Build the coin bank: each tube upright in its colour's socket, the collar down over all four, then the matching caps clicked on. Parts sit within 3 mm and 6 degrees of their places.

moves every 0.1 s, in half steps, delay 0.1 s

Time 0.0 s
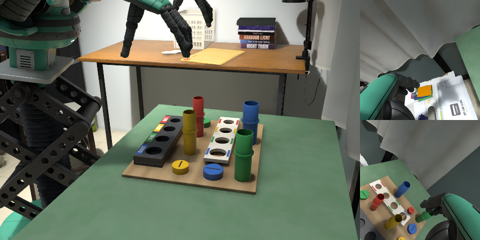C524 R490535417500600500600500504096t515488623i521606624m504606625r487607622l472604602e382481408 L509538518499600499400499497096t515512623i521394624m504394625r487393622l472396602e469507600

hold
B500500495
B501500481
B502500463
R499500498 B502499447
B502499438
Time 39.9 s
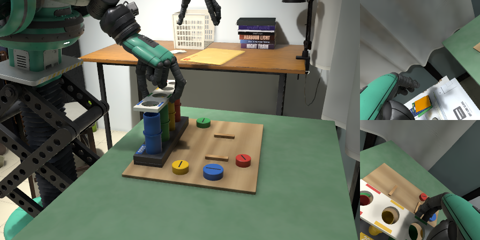C524 R491562427501600503597500474046t515515624i524577625m506577625r490543556l478542551e391495397 L515538530499600500404499526096t515512623i521394624m504394625r487393622l472396602e475511618

R498510501
R498510501
R500510503
R500512500
R500512500
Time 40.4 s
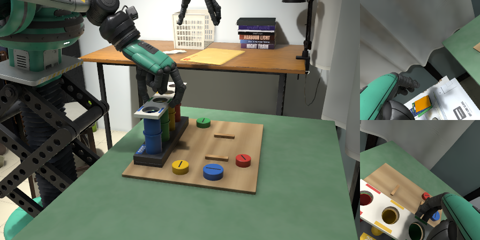C524 R491565428501600504597500474046t515515624i524577625m506577625r490543556l478542551e391496397 L515538530499600500404499526096t515512623i521394624m504394625r487393622l472396602e475511618

R500510500
R498510501
R500510500
R500510500
R500510500
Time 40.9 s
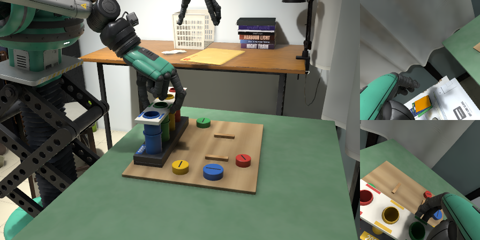C524 R491568428501600504597500474046t515515624i524577625m506577625r490543556l478542551e392496397 L515538530499600500404499526096t515512623i521394624m504394625r487393622l472396602e475511618

R498512501
R498510501
R500510500
R500510500
R500512500
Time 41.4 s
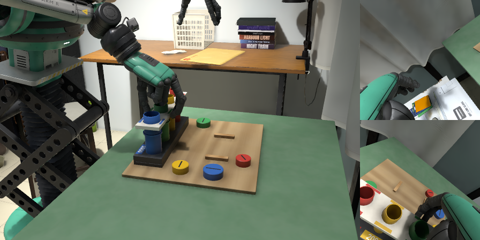C524 R491571428501600504597500474046t515515624i524577625m506577625r490543556l478542551e393496397 L515538530499600500404499526096t515512623i521394624m504394625r487393622l472396602e475511618

R499512498
R499510498
R498510501
R498508501
hold
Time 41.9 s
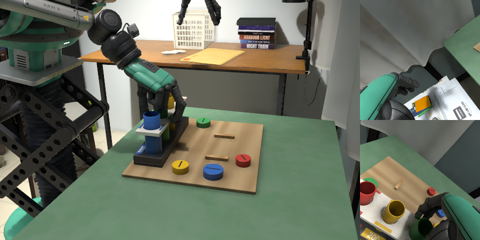C524 R491574428501600505597500474046t515515624i524577625m506577625r490543556l478542551e394497397 L515538530499600500404499526096t515512623i521394624m504394625r487393622l472396602e475511618

R500500500
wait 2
R500500500t501514498i499493499m500493499
Rt500501500i500499500m500499500
R500500500t500499500i500501500m500501500
Rt500499500i500502500m500502500
Rt500499500i500502500m500502500
Rt500498500i500503500m500503500
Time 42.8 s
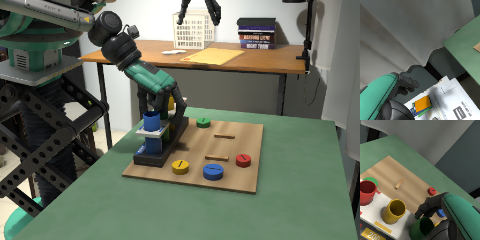C524 R491575428501600504597500474051t515513624i524579625m506579625r490543556l478542551e394497397 L515538530499600500404499526096t515512623i521394624m504394625r487393622l472396602e475511618

Rt500493500i500507500m500507500r500499502l500499501
Rt500495500m500506500r500498506l501498505
Rr500499505l500499504
R500496500t500504500i500497500m500497500r500498508l501499507
R500482500500494500500t501507500r500499505
R500462500500486500500t500502500i500498500m500498500r500499504
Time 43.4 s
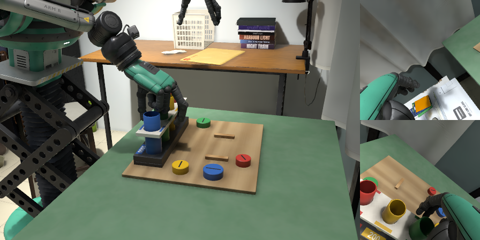C524 R491574428501600505597500475059t515510624i524584625m506584625r490540563l478539557e394497397 L515538530499600500404499526096t515512623i521394624m504394625r487393622l472396602e475511618

R498440501497480500500t500505500i499498500m500497500e470502497
R503428498497476500500t500499500i500499500m500499500e477500499
R531446488498470501500e511484505
R560476474498468501500m500501500
R571508459497468500500
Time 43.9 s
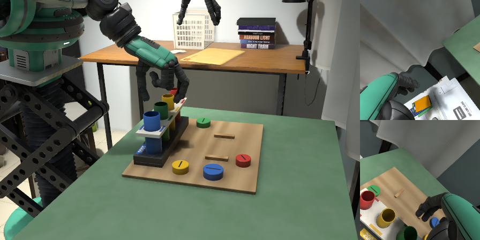C524 R493561427500600503600500493054t515513624i524582625m506581625r490540566l479539559e391495397 L515538530499600500404500526096t515512623i521394624m504394625r487393622l472396602e475511618

R566528445497468500500
R558542436496468498500
R551548434496468498500
R547554435497478500500e559530510
R540558436499488498500e555526515
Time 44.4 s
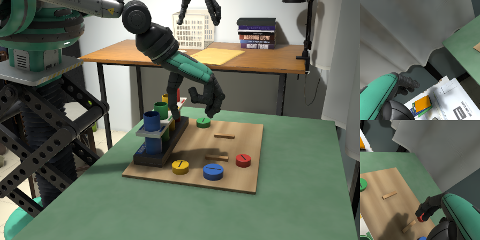C524 R510568413499600501597500523055t515512624i524582625m506582625r490540566l479539559e407496399 L515538530499600500404500526096t515512623i521394624m504394625r487393622l472396602e475511618

R532558442499494498500e549522517
R521554450e539526514
R510544463
R504532475
R501520484
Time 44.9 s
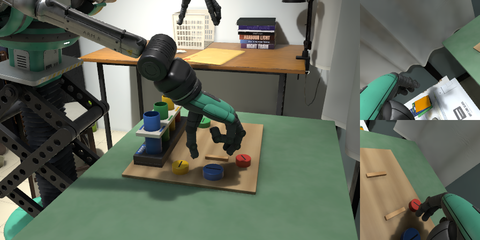C524 R518582399500600501596500529055t515512624i524582625m506582625r490540566l479539559e419503403 L515538530499600500404500526096t515512623i521394624m504394625r487393622l472396602e475511618

R500510493
hold
R499500498
hold
hold
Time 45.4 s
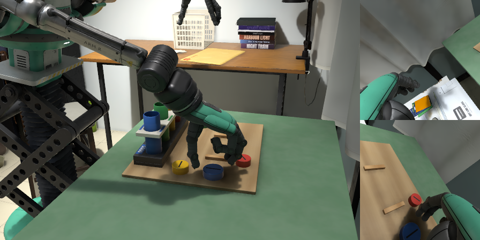C524 R518585397500600501596500528055t515512624i524582625m506582625r490540566l479539559e420505403 L515538530499600500404499526096t515512623i521394624m504394625r487393622l472396602e475511618

R500514503t500503500i500497500m500497500
R500528503497500500500t500505500i500495500m500495500
R501528502t500505500i500495500m500495500
R502518499t500505500i500495500m500495500
R499508498t500504500i500495500m500495500
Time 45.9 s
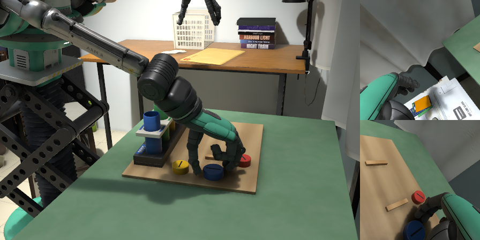C524 R518589398500600500596500528047t515516625i524577626m506578625r490540566l479539559e422505404 L515538530499600500404499526096t515512623i521394624m504394625r487393622l472396602e475511618

R498502501t500504500i500495500m500495500
Rt500504500i500494500m500495500
Rt500504500i500494500m500495500
Rt500499500i500499500m500495500
Rt500508499i499497499m500497499
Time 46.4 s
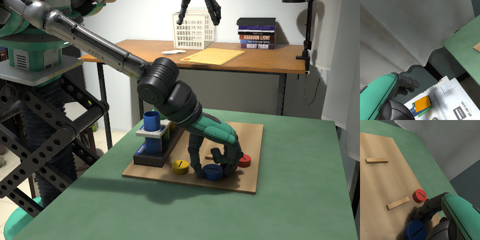C524 R518590397500600499596500528036t515519625i524570626m506570626r490540566l479539559e422505405 L515538530499600500404499526096t515512623i521394624m504394625r487393622l472396602e475511618

R498496501t502521495i498491498m500493497r500501498l500500498
R492482503t503531491i498486496m499489495r500500497
R486462508t502524493i499489497m499490496l501500497e484466494
R473440514t502524494i499486497m500488496r500500497e467444492
R459426522t502525493i498485496m500487496r500500497l501501498
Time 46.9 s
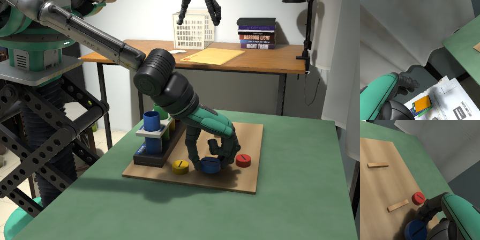C524 R516585399500600499596500528033t515522624i524570625m506570625r490540563l479539557e420502404 L515538529499600500404499526096t515512623i521394624m504394625r487393622l472396602e475511618

R448418527t502527492m500486495r500500497l500500498
R441416530501500502500t502531490i498483495m499485494r500500497l500500498
R434420535t503533489i498482495m500484494l500500498
R429428539r500501497l500501498
R429446539501500502500i497483495l500501498e422462502
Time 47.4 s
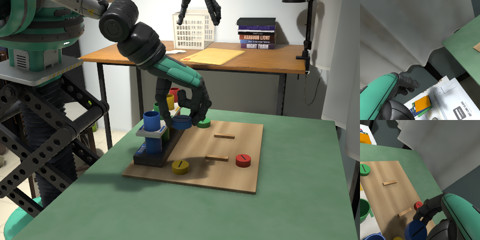C524 R501564406501600499596500528032t515522624i525569625m506569625r491540559l479540553e403486402 L515538530499600500404499526096t515512623i521394624m504394625r487393622l472396602e475511618

R432466536e432472505
R448492527501500502500r499501499l500501499e454484504
R464512518
R481516508
R492512503501500502500r500501499
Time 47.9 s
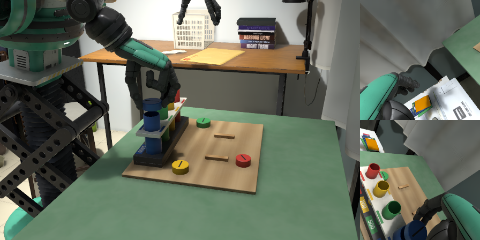C524 R487560413500600499596500528032t515522624i524569625m507569625r490542557l478541551e388479402 L515538530499600500404499526096t515512623i521394624m504394625r487393622l472396602e475511618

hold
hold
hold
R500500503
R501504504500500497500
R501506504
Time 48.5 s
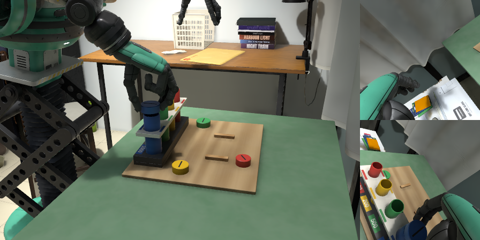C524 R487562414500600500596500528032t515522624i524569625m507569625r490542556l478542551e388480402 L515538530499600500404499526096t515512623i521394624m504394625r487393622l472396602e475511618

R500508503500500497500
R498510501
R499512498
R500512500
R500512500
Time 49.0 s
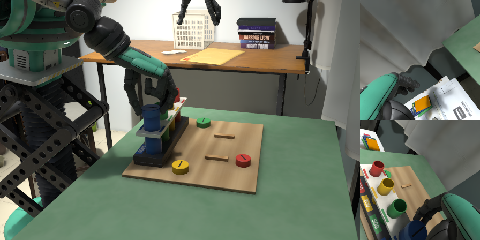C524 R487564414502600500596498528032t515522624i524569625m507569625r490542556l478542551e388481402 L515538530499600500404499526096t515512623i521394624m504394625r487393622l472396602e475511618

R500510500
R500510500t505533489m499484494r500501500
R500510500
R498512501
R497516500
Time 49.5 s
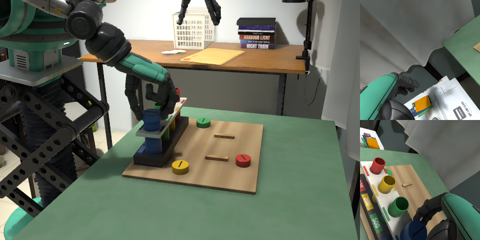C524 R487566414502600500596498528032t515522624i524569625m507569625r490543556l478542551e389482401 L515538530499600500404500526096t515512623i521394624m504394625r487393622l472396602e475511618

R497522500
R499522498
R497520500t503533488
hold
hold
R497510500t502519496i499491498m499492498
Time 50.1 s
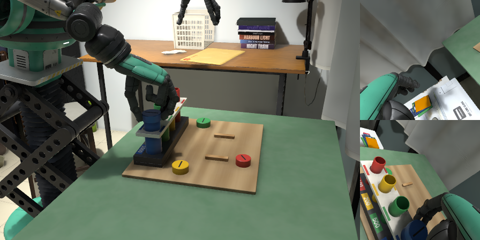C524 R487567414503600500596497528032t515521624i524569625m506569624r490543556l478542551e389482401 L515538530499600499404500526096t515512623i521394624m504394625r487393622l472396602e475511618

R497500500t500502500i500499500m500499500
R497500500t500499500i500501500m500501500
Rt500499500i500502500m501502500
R498502501t500499500i500502500m500502500
Rt500498500i500502500m500502500
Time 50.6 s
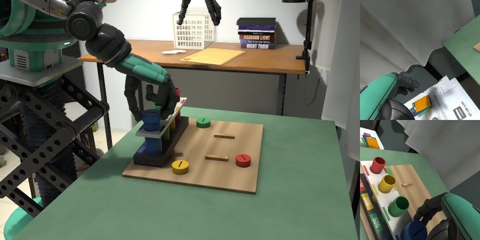C524 R487567414502600500596498528036t515519624i524571625m506571625r490543556l478542551e389482401 L515538530499600500404499526096t515512623i521394624m504394625r487393622l472396602e475511618

Rt501493500i500508500m500508500r500499502l500499502
Rt500492500i499510500m500510500r500500504l500499503
R499488498t500495500r500499505l500499503e495492504
R495470496499500498500r500499503l501497504e485486506
R484454492r500497504l501498503
